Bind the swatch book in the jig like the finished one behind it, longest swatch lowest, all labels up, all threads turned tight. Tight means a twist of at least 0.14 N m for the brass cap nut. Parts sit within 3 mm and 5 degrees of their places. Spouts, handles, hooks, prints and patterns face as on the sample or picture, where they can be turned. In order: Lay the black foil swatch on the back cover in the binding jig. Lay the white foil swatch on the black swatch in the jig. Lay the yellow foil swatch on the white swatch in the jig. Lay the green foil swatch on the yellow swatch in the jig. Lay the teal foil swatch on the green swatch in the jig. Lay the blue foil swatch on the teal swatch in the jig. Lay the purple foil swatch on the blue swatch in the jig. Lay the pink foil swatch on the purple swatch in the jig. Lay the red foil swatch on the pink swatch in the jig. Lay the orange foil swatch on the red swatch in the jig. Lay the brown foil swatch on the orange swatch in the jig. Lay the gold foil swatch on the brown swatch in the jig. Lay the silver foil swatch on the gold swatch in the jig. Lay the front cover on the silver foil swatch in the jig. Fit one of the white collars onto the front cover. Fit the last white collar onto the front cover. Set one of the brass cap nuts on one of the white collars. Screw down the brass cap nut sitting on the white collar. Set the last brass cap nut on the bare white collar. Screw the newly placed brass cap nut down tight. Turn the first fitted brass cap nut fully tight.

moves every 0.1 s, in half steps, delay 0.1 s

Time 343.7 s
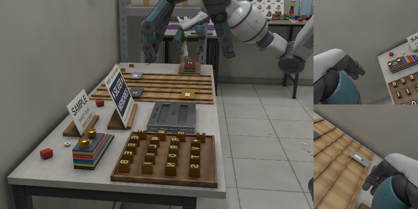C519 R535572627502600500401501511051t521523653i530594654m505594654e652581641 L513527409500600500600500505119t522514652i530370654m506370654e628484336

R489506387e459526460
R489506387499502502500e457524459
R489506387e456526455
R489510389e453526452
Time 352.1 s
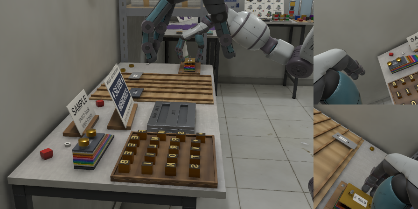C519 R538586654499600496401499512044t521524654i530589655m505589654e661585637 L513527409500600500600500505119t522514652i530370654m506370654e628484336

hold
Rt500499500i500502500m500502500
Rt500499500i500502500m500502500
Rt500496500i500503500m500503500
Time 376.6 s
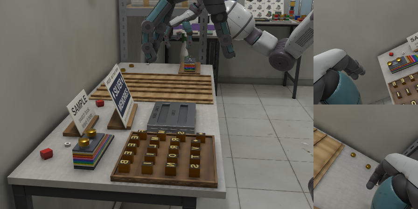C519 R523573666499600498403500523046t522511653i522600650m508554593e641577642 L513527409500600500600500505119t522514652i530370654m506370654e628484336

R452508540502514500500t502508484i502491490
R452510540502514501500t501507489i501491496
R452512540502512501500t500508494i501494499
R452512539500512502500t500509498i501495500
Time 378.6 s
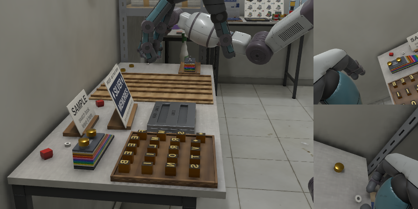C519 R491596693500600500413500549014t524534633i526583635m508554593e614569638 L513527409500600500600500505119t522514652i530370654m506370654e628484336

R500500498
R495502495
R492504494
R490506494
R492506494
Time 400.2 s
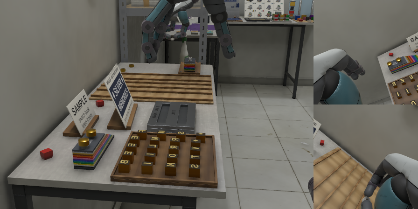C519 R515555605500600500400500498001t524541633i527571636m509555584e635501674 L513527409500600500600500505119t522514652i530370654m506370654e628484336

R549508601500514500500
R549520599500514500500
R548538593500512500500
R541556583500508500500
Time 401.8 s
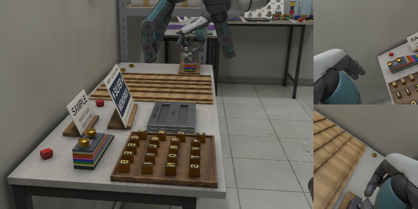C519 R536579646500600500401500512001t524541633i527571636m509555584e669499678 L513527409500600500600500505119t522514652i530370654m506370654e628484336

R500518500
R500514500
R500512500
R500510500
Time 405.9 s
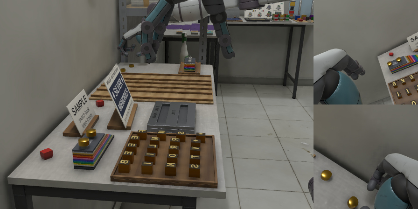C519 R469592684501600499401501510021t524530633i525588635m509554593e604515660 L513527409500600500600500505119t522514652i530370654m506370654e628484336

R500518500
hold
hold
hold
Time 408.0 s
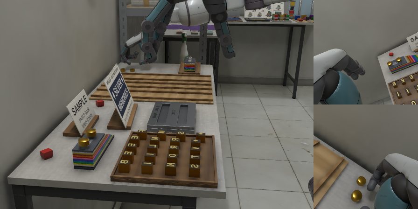C519 R474596662500600500401500511021t524530633i525588635m509554593e611515664 L513527409500600500600500505119t522514652i530370654m506370654e628484336

R492504492
R492504492e491496496
R494506491
R494504493
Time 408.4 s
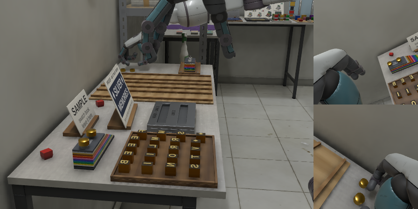C519 R472597660500600500401500511021t524530633i525588635m509554593e609515663 L513527409500600500600500505119t522514652i530370654m506370654e628484336

R494506493
R492506494
R492508494
R495508495
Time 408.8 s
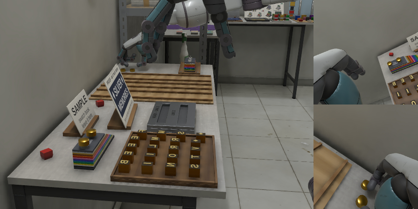C519 R471598658500600500401500511021t524530633i525588635m509554593e607516662 L513527409500600500600500505119t522514652i530370654m506370654e628484336

R497510497
R498510499
R498512499
R500512500
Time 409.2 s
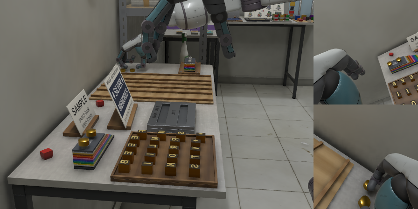C519 R470600658500600500401500511021t524530633i525588635m509554593e606517661 L513527409500600500600500505119t522514652i530370654m506370654e628484336

R500500500
hold
hold
hold
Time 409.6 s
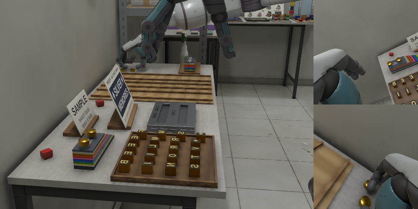C519 R470600658500600500401500511021t524530633i525587635m509554593e606517661 L513527409500600500600500505119t522514652i530370654m506370654e628484336

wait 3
R500502500t500502500i500498500
Rt500505500i500495500
hold
Ri500495500
Ri500495500
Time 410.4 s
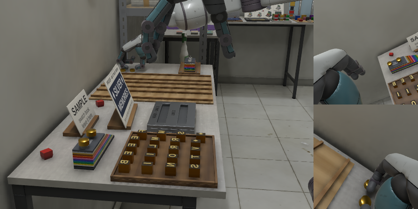C519 R470600658500600500401500511014t524534633i526583635m509554593e606517661 L513527409500600500600500505119t522514652i530370654m506370654e628484336

Rt500501500i501495500
Rt500502500i501495500
Rt500503500i500495500
Rt500503500i500495500
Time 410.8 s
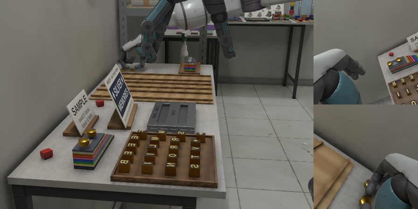C519 R470600658500600500401500511009t524536634i527577635m509554593e606517661 L513527409500600500600500505119t522514652i530370654m506370654e628484336

Rt500504500i500495500
Rt500500499i500499499
Rt501502497i501498498m500500496
Ri500499499
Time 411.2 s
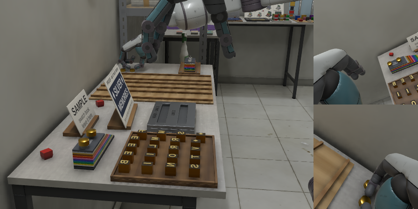C519 R470600658500600500401500511006t524537634i527573635m509554593e606517661 L513527409500600500600500505119t522514652i530370654m506370654e628484336

Rt500504499i500497499m500500496
Rm500500496
Rm500500496
Rt500502500i500498500m500500496
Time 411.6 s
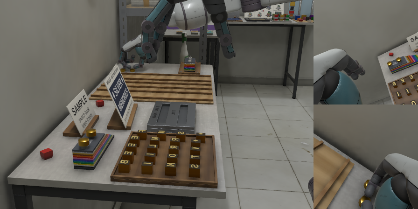C519 R470600658500600500401500511001t524541632i527570634m509555587e606517661 L513527409500600500600500505119t522514652i530370654m506370654e628484336

Rm500500496
Ri500498500m500500496
Ri500500501m500500499
R500498500t500498501i499505501m500500504
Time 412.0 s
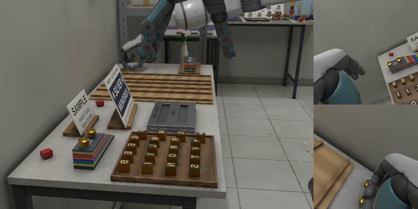C519 R470600658500600500401500511000t524542632i528568634m509555582e606517661 L513527409500600500600500505119t522514652i530370654m506370654e628484336

Rt500495501i499510501m500500508
Rt500495501i499510501m500500508
Rt500496501m500500507
hold
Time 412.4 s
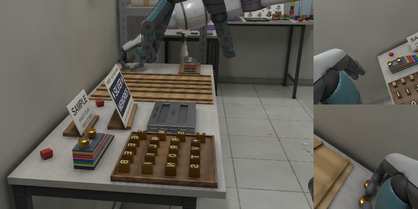C519 R470600658500600500401500511008t524538633i527578635m509554590e606517661 L513527409500600500600500505119t522514652i530370654m506370654e628484336

hold
hold
R500498500t500497500i499503500
R500492500
R500490500t500498500
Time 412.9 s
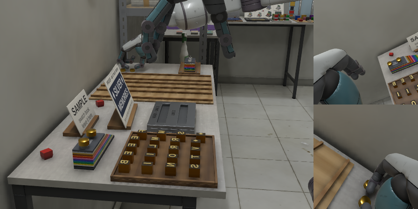C519 R470600658500600500401500511012t524535633i526581635m509554593e606517661 L513527409500600500600500505119t522514652i530370654m506370654e628484336

R502492500t500498500i500502500
R502496500500502500500t500498500
R502496501500506500500
R502496501500514500500t500498500i500502500
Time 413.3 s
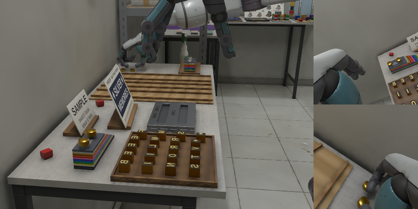C519 R470598658500600500401500512015t524533633i526583635m509554593e607516661 L513527409500600500600500505119t522514652i530370654m506370654e628484336

R502494500500522500500
R504492499500528500500t500498500i499502500
R506492499500530500500
R508494498500532500500t500498500i500502500
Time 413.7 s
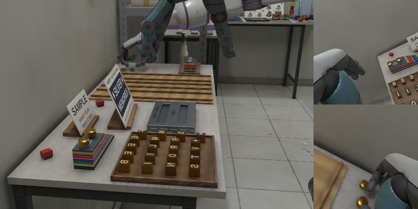C519 R471597658500600500404500529018t524531633i525585635m509554593e607516662 L513527409500600500600500505119t522514652i530370654m506370654e628484336

R508496498500534500500
R510498500500534500500i500501500e496494499
R510500500500534500500
R510498500500532500500
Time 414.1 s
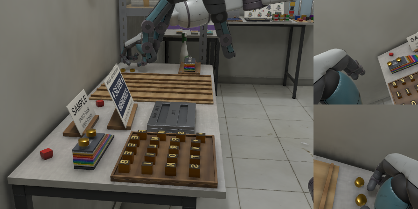C519 R473596658499600500414499551020t524530633i525587635m509554593e607515662 L513527409500600500600500505119t522514652i530370654m506370654e628484336

R510502500500530498500
R508500500500526498500
R506500499500522500500
R504500499500516500500
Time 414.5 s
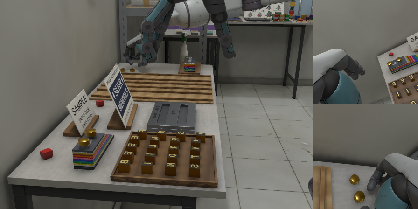C519 R475596658499600500427500568021t524530633i525587635m509554593e606516661 L513527409500600500600500505119t522514652i530370654m506370654e628484336

hold
R500500502501504498500
hold
R500500500500500500500
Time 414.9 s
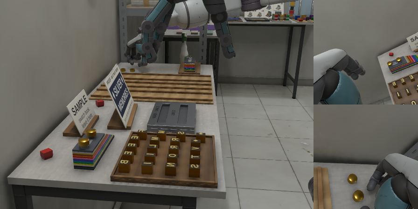C519 R475596658500600500431500573021t524530633i525587635m509554593e605516660 L513527409500600500600500505119t522514652i530370654m506370654e628484336

hold
hold
R498500499
R494502499
R490504500
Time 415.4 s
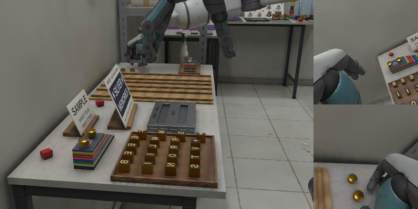C519 R475596658500600500431500573021t524530633i525587635m509554593e605516660 L513527409500600500600500505119t522514652i530370654m506370654e628484336

R488504501
R488504501
R490506500
R492506500
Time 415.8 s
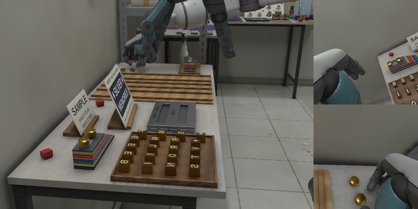C519 R473597658500600500431500573021t524530633i525587635m509554593e603517659 L513527409500600500600500505119t522514652i530370654m506370654e628484336

R492506500
R492508500
R494510499
R496512501e495498497
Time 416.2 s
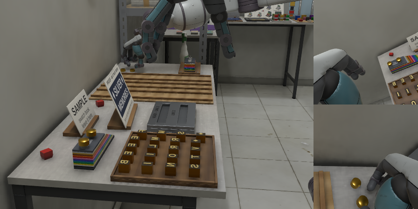C519 R471598658500600500431500573021t524530633i525587635m509554593e601518658 L513527409500600500600500505119t522514652i530370654m506370654e628484336

R498512500
R498510500
R500510500
R500510502
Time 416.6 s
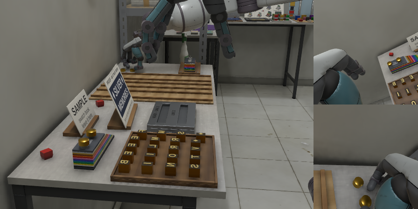C519 R470601658500600500431500573021t524530633i525587635m509554593e600518657 L513527409500600500600500505119t522514652i530370654m506370654e628484336

R500508500
R500508500
R500506500
R500506500
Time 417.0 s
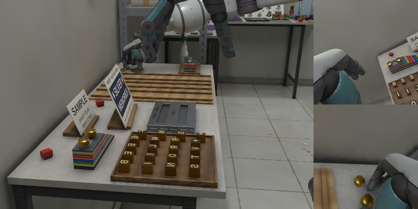C519 R470602658500600500431500573021t524530633i525587635m509554593e600519657 L513527409500600500600500505119t522514652i530370654m506370654e628484336

R500504500
R502504500
R500500500
R500500500
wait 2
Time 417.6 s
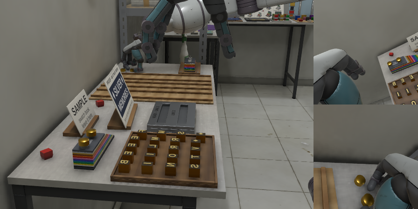C519 R470603658500600500431500573021t524530633i525587635m509554593e600519656 L513527409500600500600500505119t522514652i530370654m506370654e628484336

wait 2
Rt500503500i500497500
Rt500505500i500495500
hold
Ri501495500
Ri501495500
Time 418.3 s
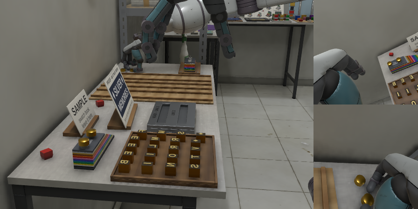C519 R470603658500600500431500573014t524534633i526582635m509554593e600519656 L513527409500600500600500505119t522514652i530370654m506370654e628484336

Rt500501500i501495500
Rt500502500i500495500
Rt500501500i499500500
Rt500501499i500499499m500500499
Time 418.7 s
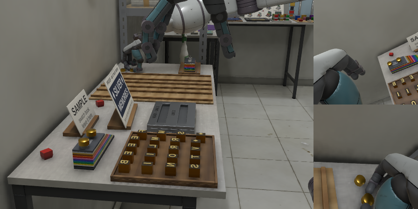C519 R470603658500600500431500573010t524535634i526577635m509554593e600519656 L513527409500600500600500505119t522514652i530370654m506370654e628484336

Rt501502498i501498498m500499496
hold
Rt500503499i500496499m500500496
Rm500500496
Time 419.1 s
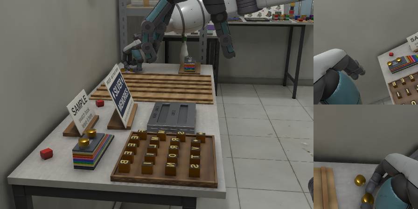C519 R470603658500600500431500573009t525536632i527577635m509554589e600519656 L513527409500600500600500505119t522514652i530370654m506370654e628484336

Rm500500496
Rm500500496
R500496500m500500496
R500488500
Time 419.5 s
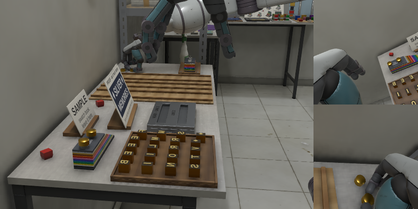C519 R470603658500600500431500573009t524536633i526577635m509554584e600519656 L513527409500600500600500505119t522514652i530370654m506370654e628484336

R500474500m500501497
R502456500
R502436500
R504418499
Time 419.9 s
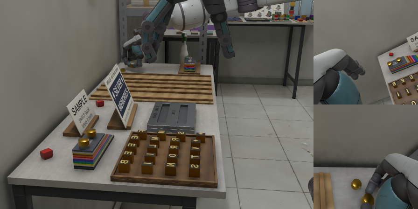C519 R471596658500600500431500573009t524536633i526577635m509555581e601517657 L513527409500600500600500505119t522514652i530370654m506370654e628484336

R517412496500496500500e524460521
R548418492500490500500e548458536
R576436490500482498500e582466548
R600466486500472498500e601478551
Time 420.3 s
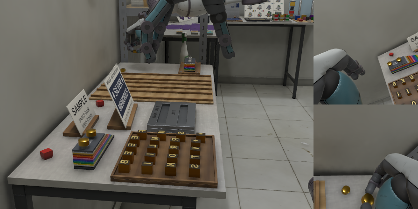C519 R477578657499600501428499569009t524536633i526577635m509555581e607510662 L513528409500600500600500505119t522514652i530370654m506370654e628484336

R607488484500464498500e615480550
R611500483500460498500
R611504483498460499500
R611502483498460499500
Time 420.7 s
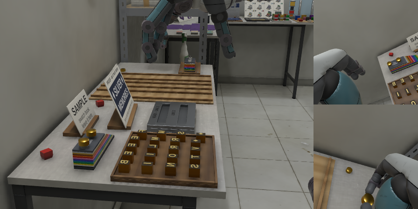C519 R499575653499600501412499548009t524536633i526577635m509555581e629506673 L513527409500600500600500505119t522514652i530370654m506370654e628484336

R611504481498460499500
R611506481498460499500
R603504485498466499500
R589504486498474499500
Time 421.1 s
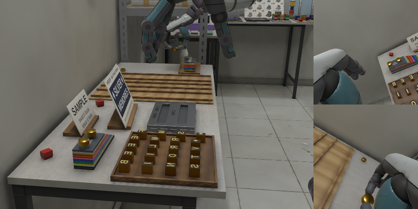C519 R522576649499600501402499522009t524536633i526577635m509555581e654502678 L513527409500600500600500505119t522514652i530370654m506370654e628484336

R569506489498484499500
R550506492
R532504494
R514502497
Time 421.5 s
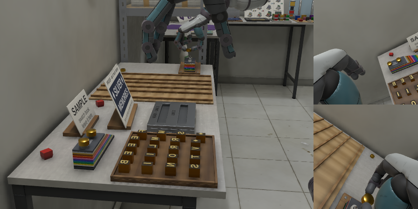C519 R536576647500600500401499512009t524536633i526577635m509555581e669498678 L513527409500600500600500505119t522514652i530370654m506370654e628484336

hold
hold
hold
R499512496
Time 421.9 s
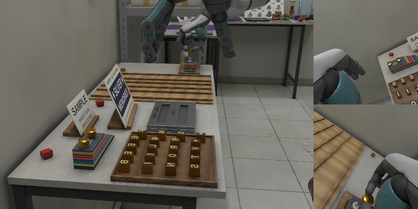C519 R537577647500600500401500512009t524536633i526577635m509555581e670498678 L513527409500600500600500505119t522514652i530370654m506370654e628484336

R498522492
R500528492
R499526494
R500520498
